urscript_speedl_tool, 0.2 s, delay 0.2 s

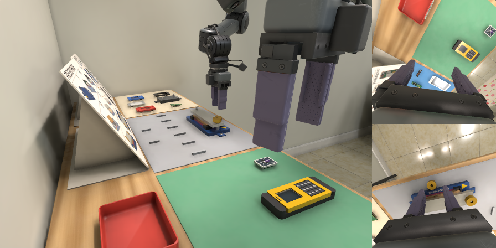R 112 242 838, 0 100 0, 30 0 -95, 44. L 113 95 240, -6 100 0, 72 4 69, 94. Base. Camera 311, -2 35 94, 100 5 0

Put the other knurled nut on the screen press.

speedl(in_tool([-0.001, 0.000, 0.023, 0.00, 0.00, -0.01]), a=5) # right
rq_move(135) # right
speedl(in_tool([0.000, 0.000, 0.000, 0.00, 0.00, 0.00]), a=5) # left
rq_move(0) # left
set_base([0.000, 0.000, 0.00])
